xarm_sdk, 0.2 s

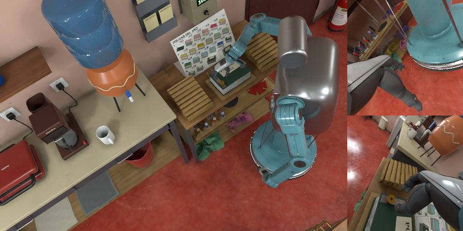R 464 -88 890, 0 0 -100, 90 45 0, 44, tips 15 17 124, 24 76 125, 7 76 125. L 104 322 406, -8 12 -99, -57 81 14, 96, tips 15 12 123, 21 -106 124, 4 -106 125. Base. Camera 210 914 2327, 28 -41 -87, -94 -28 -17
right.set_servo_cartesian([463.9, -87.6, 890.3, 179.8, 0.1, 116.5])
right.set_gripper_position(390)
right.move_thumb(15.3, 17.2, 124.2)
right.move_index(24.2, 76.1, 124.9)
right.move_middle(6.8, 76.5, 125.2)
left.set_servo_cartesian([104.1, 322.3, 406.4, 171.9, 0.2, -145.2])
left.set_gripper_position(850)
left.move_thumb(15.2, 12.0, 123.1)
left.move_index(21.2, -105.6, 124.2)
left.move_middle(4.1, -106.2, 125.3)
base.move(0.0, 0.0, 0.0)

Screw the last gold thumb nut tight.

right.set_servo_cartesian([479.8, -119.9, 920.1, 180.1, 0.1, 113.9])
right.move_thumb(15.4, 16.9, 124.2)
right.move_index(24.2, 75.9, 124.8)
left.set_servo_cartesian([104.4, 322.4, 406.5, 171.9, 0.2, -145.2])
left.move_thumb(15.1, 11.9, 123.1)
base.move(0.1, -0.1, 0.0)
